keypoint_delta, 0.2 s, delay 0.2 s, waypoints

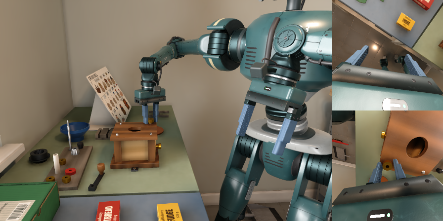R -61 313 952, 0 100 0, -84 0 -55, 31. L 198 212 513, -29 95 -12, -39 0 92, 102. Base. Camera 444, 0 28 96, 100 0 0

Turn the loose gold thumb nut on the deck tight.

R499499500460500524544500477 L500500499500500502500500501 B500500500
